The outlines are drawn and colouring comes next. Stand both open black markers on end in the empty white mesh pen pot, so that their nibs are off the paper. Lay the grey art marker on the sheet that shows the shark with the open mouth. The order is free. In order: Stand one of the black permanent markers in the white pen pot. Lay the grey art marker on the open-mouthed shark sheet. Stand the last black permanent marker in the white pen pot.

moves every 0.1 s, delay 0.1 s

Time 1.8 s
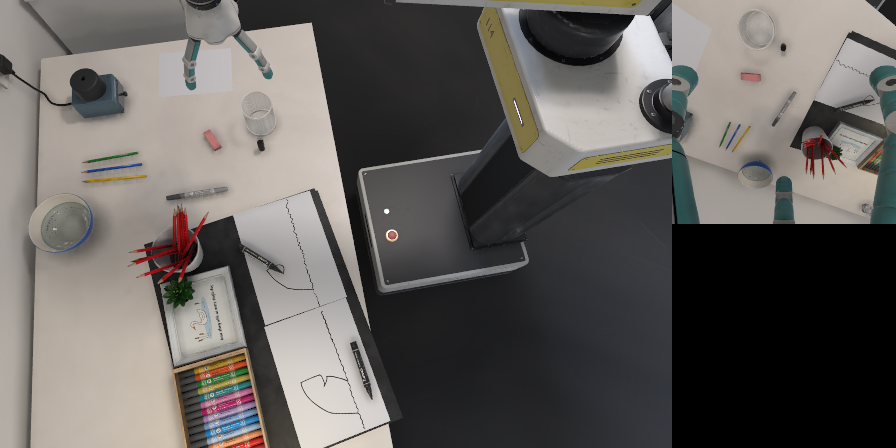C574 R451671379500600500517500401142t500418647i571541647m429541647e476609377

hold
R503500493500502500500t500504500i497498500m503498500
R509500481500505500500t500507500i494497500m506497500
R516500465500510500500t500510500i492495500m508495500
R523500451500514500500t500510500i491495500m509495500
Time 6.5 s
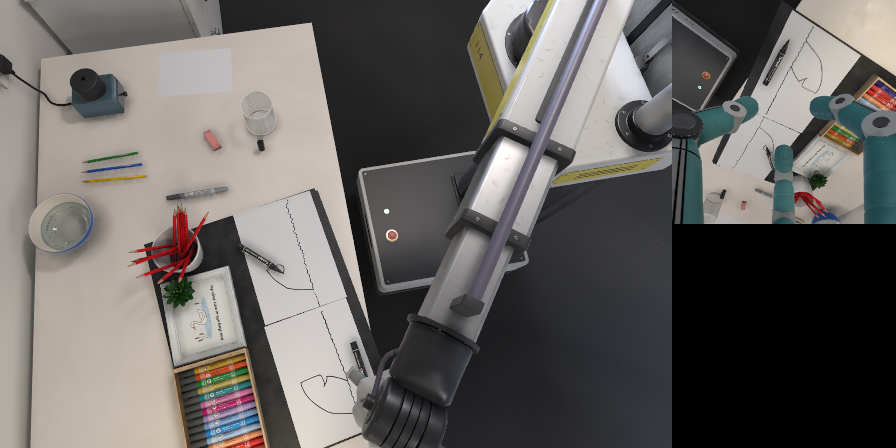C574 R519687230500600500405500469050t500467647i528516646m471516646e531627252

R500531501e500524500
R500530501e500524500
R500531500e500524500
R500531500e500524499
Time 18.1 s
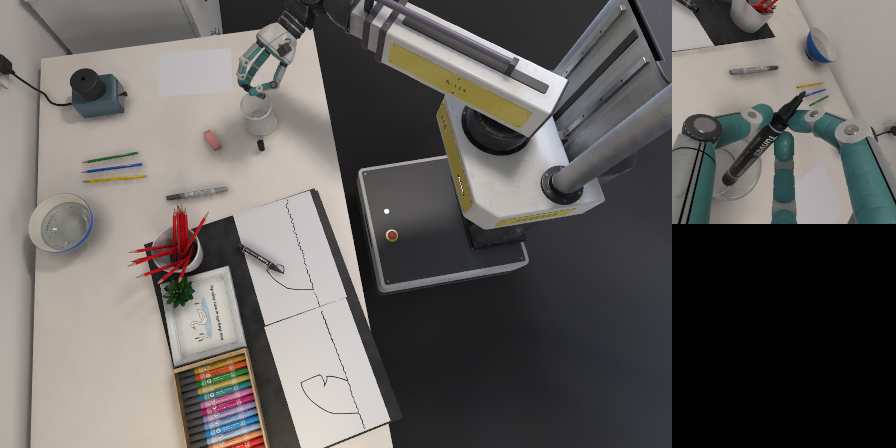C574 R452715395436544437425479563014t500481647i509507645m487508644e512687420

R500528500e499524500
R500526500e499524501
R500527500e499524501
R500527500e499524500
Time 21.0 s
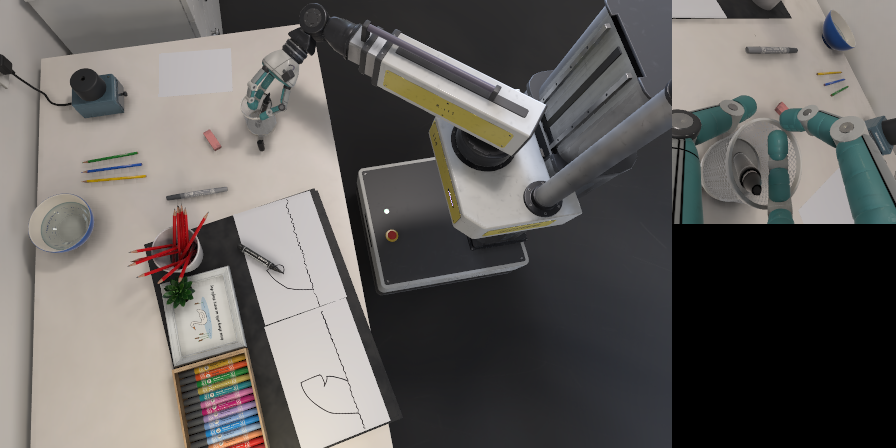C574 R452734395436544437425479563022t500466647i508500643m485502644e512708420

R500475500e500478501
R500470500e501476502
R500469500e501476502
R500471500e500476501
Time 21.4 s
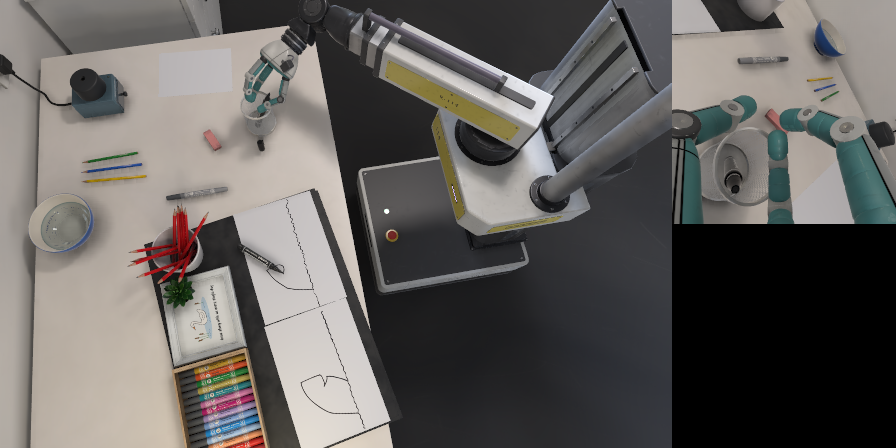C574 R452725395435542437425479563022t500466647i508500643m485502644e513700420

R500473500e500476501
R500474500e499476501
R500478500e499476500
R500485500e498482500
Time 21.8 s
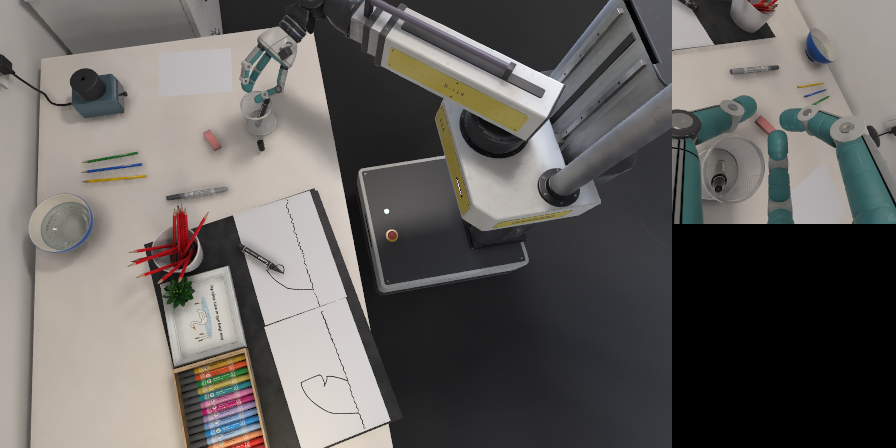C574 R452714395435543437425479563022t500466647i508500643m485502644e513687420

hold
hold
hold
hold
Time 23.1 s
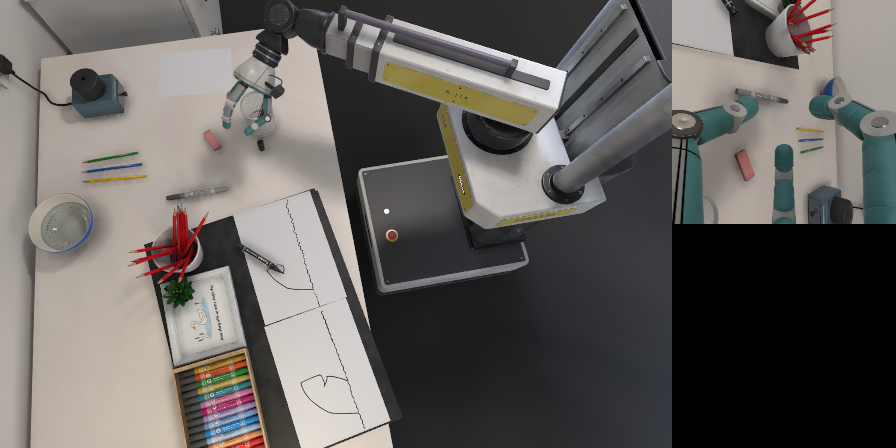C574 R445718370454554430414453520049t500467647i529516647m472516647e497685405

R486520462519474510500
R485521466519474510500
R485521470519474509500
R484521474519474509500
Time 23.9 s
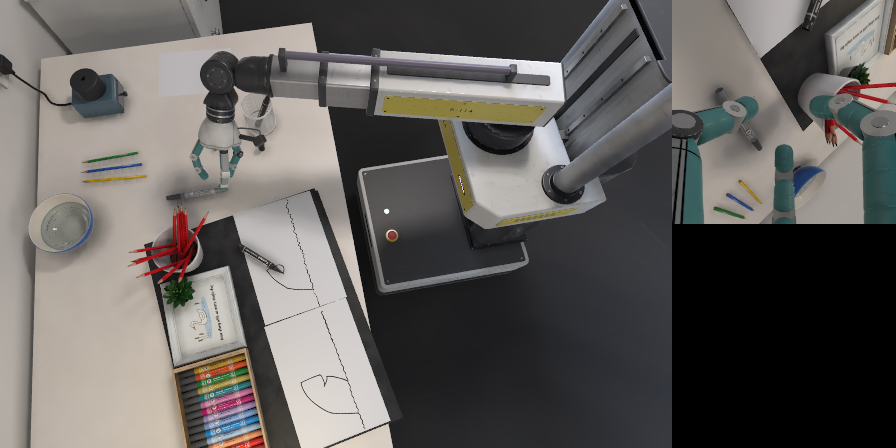C574 R433735346485581444445445436050t500467647i529516647m472516647e468685378

R479517493520475505500
R478517496521475504500
R476515499521474504500
R475512502522475503500
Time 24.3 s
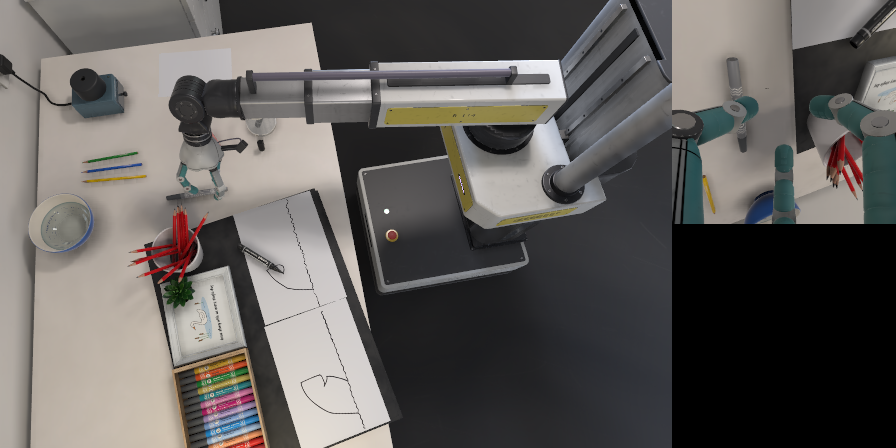C574 R425743343494593465476464410050t500467647i529516647m472517647e454685365

R475508504520477502500
R478505504518481500500
R483502505514486500500
R488501504510490500500
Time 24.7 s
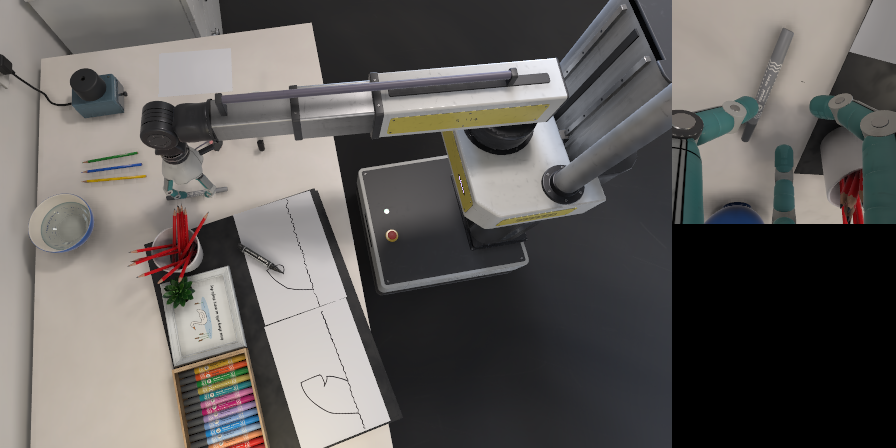C574 R415747345500600493511493401050t500467647i529516647m472517647e439685351

R494500502506495500500
hold
hold
hold
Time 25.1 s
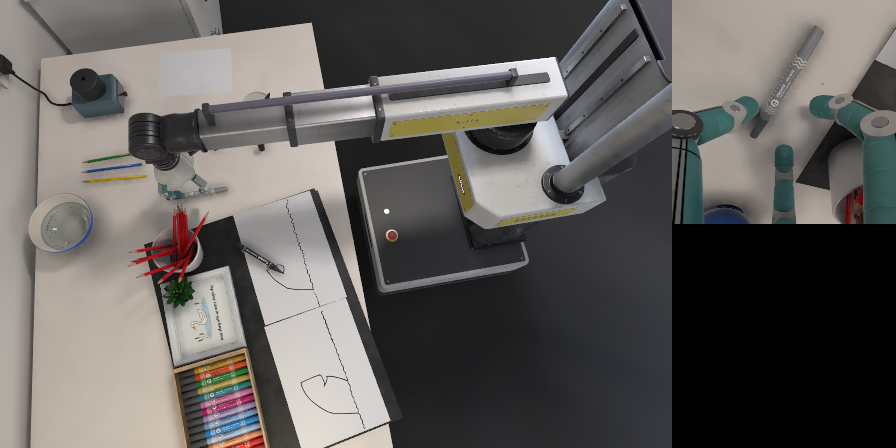C574 R412747346500600500517500401050t500467647i529516647m472517647e437685349

R500500500
R500502500
R500508500e500509501
R500517500e500516501
R500525500e500522501
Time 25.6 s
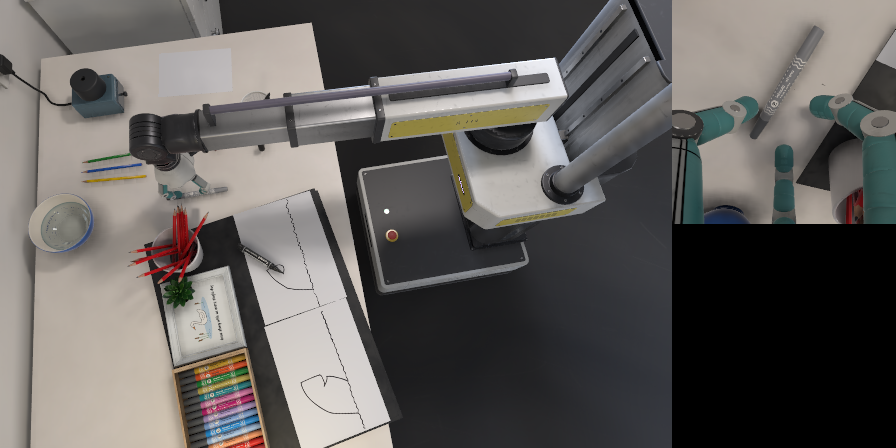C574 R412748346500600500517500401050t500467647i529516647m472517647e437686349

R500529500e500525501
R500530500e500524501
R500527500e500524501
R500520500e500520501
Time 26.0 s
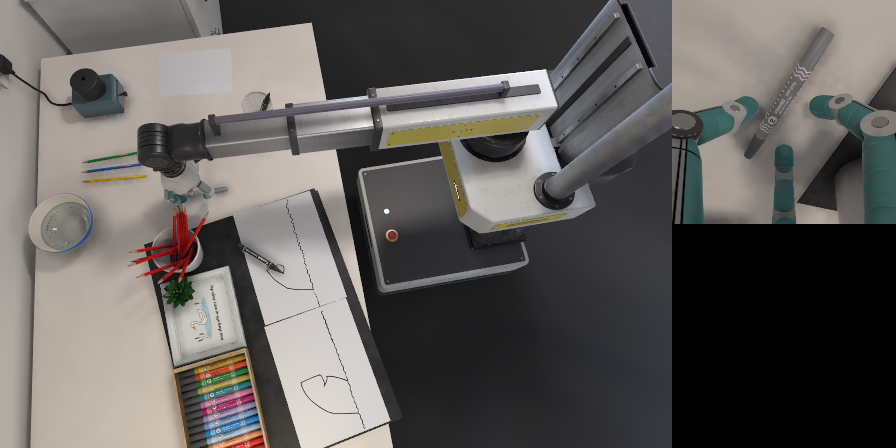C574 R412757346500600500517500401050t500467647i529516647m472517647e437696349

hold
hold
hold
hold
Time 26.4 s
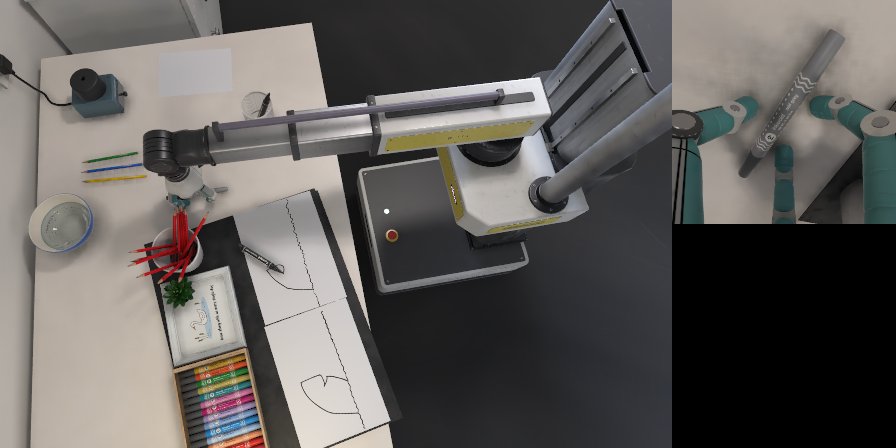C574 R412763346500600500517500401050t500467647i529516647m472517647e437701349

R500500500
Rt500501500i499500500
Rt500504500i496498500m503498500
Rt500505500i495498500m504498500
Rt500505500i495497500m504498500
Rt500505500i495497500m504498500
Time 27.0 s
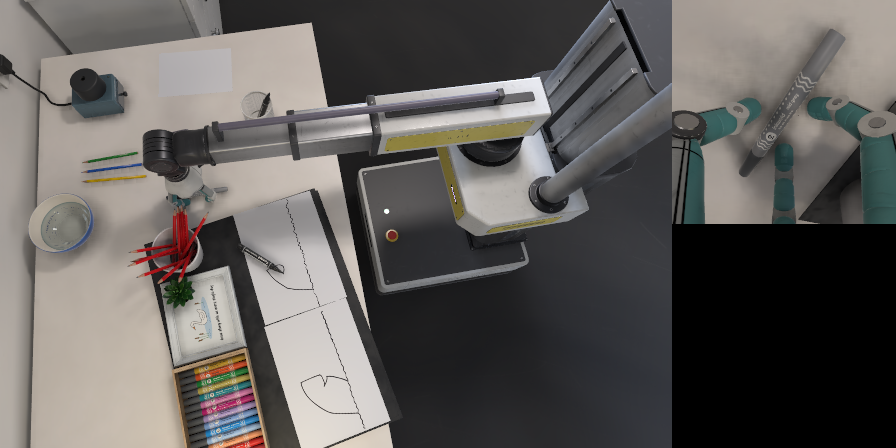C574 R412762346500600500517500401044t500471647i526515647m474515647e437701349

Rt500505500i495497500m504497500
Rt500505500i495497500m504497500
Rt500505500i495497500m504497500
Rt500505500i495497500m504498500
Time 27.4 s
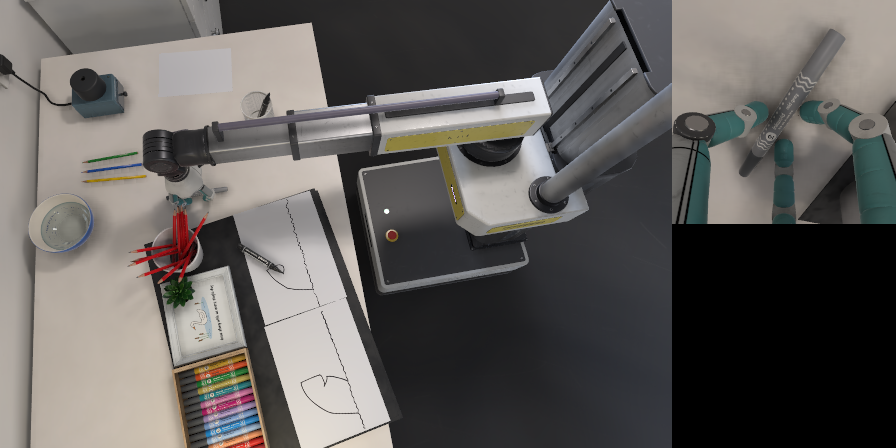C574 R412762346500600500517500401031t500477647i520511647m478512647e437701349

Rt500505500i495497500m504498500
Rt500505500i495497500m504498500
Rt500500499i499499499m504497500
Rt500499499m505497500
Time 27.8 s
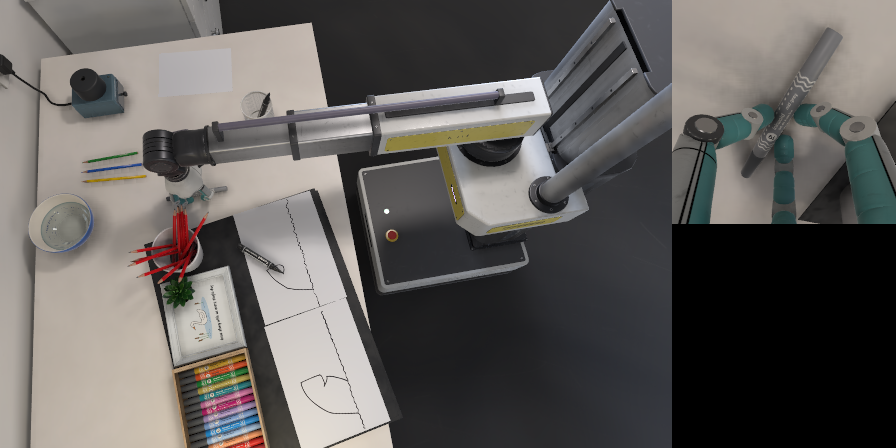C574 R412762346500600500517500401021t500482647i515509648m482510647e437701349

hold
Rm505497500
Rm505496499
Rm506496499
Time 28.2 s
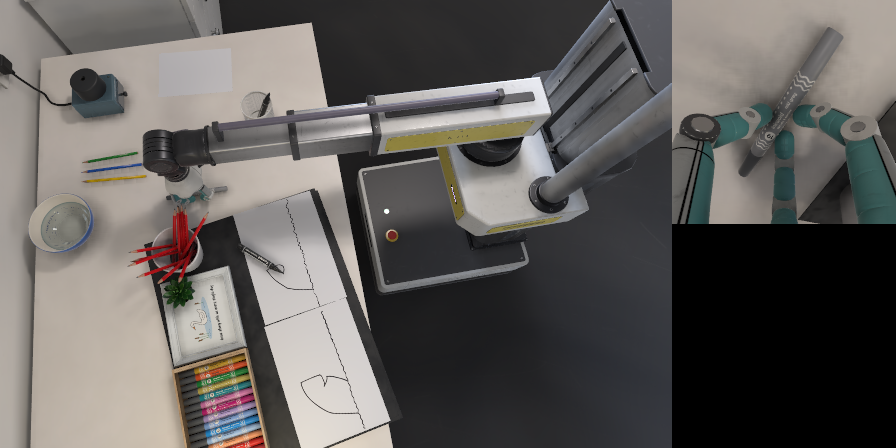C574 R412762346500600500517500401019t500480647i515509646m487508647e437701349

Rm502498499
Rt500506498i494497498m506496497
Rt500510496i489494495m510493494
Rt500512495i488493493m512491492
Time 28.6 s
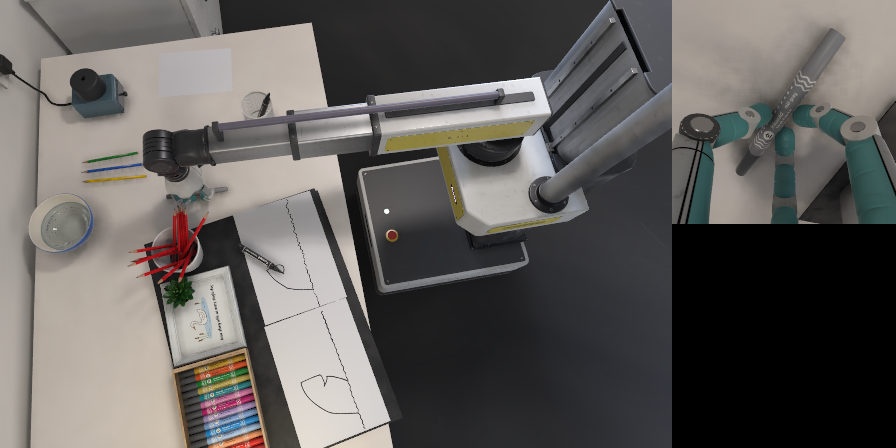C574 R412762346500600500517500401016t500480647i514508646m490507647e437701349

Rm511491492
Ri493494495
Ri493494496m509492494
hold
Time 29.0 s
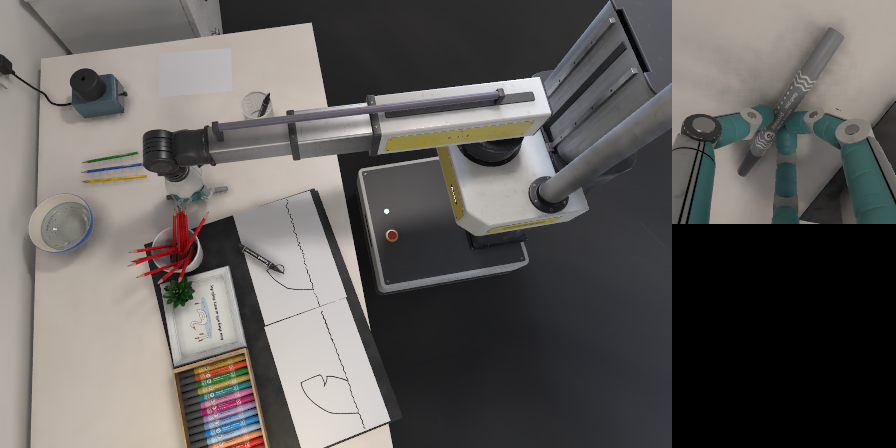C574 R412762346500600500517500401008t500481646i508506643m495506644e437701349

hold
R500499500
R500494500e500494501
R500485500e500485501
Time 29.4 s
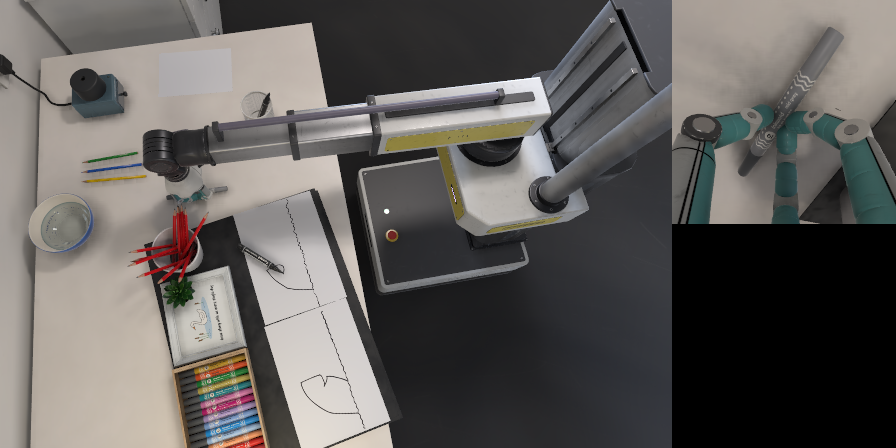C574 R412762346500600500517500401008t500481646i508506644m495506644e437701349

R500476500e500478501
R500472500e500475501
R500473500e500475500
R500477500e500477500
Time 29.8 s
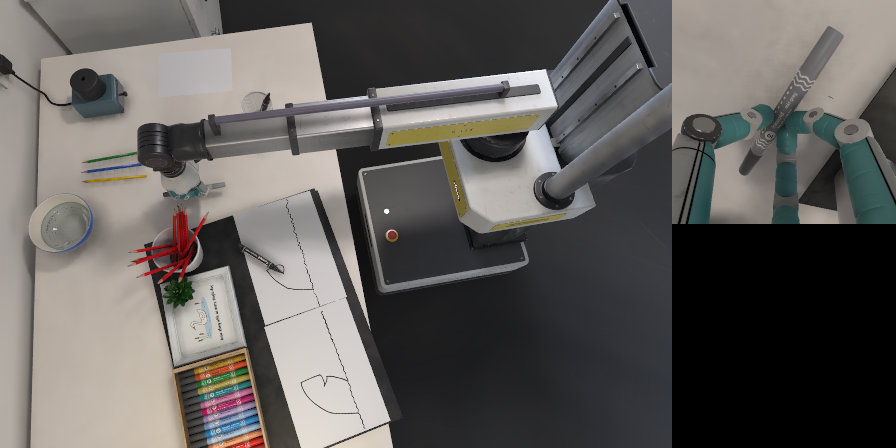C574 R412755346500600500517500401008t500481646i508506644m496506644e437693349

R500485500e500486500
R500495500
hold
hold
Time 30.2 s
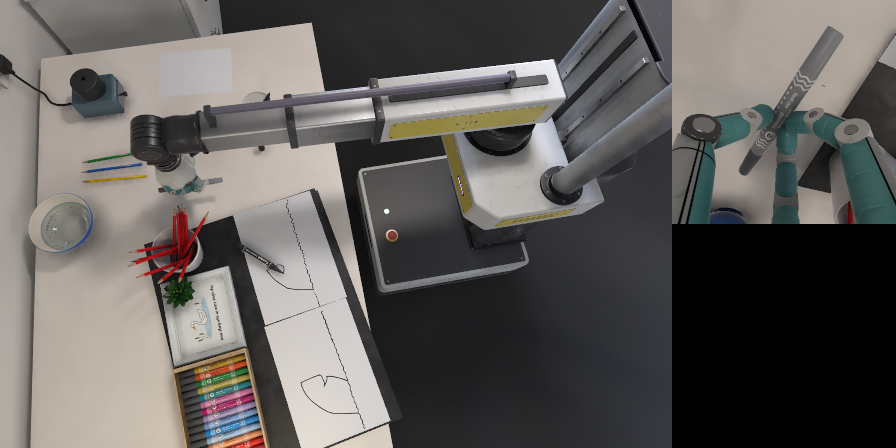C574 R412748346500600500517500401008t500481646i508506644m496506644e437687349

hold
R502500500
R512500499500498500500
R526500498500497500500
R544499496500496500500
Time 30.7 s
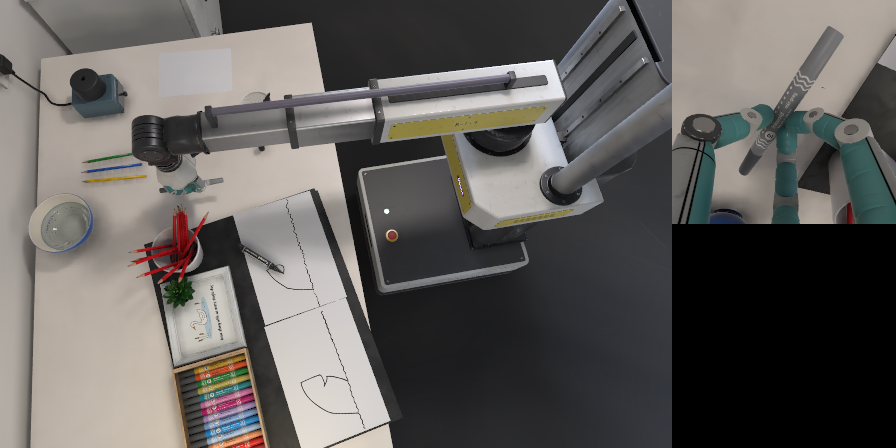C574 R414749346500600500517500402008t500481646i508506644m496506644e439687349

R558500493500494500500
R565500490500492500500
R566500487500491500500
R565500484500491500500
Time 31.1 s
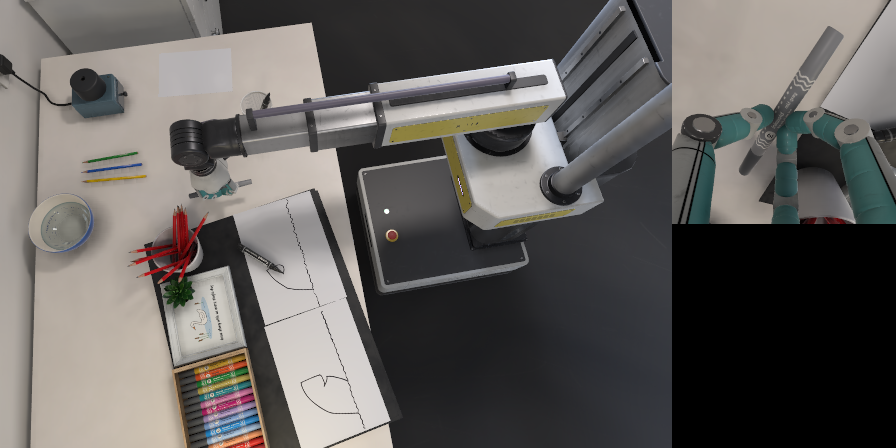C574 R438749343500600500527500404008t500481646i508506644m496506644e466687346

R564499481500489499500
R562499476500488499500
R559500472499486499500
R556500467499485500500
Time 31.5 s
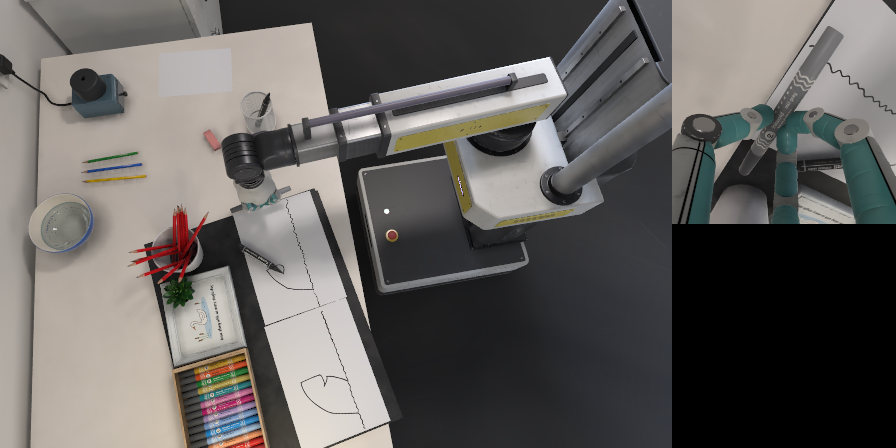C574 R460749336500600501539501408008t500481646i508506644m496506644e484687341

R553500463500483500500
R549500457500482500500
R545500453500480499500
R539500449499479499500
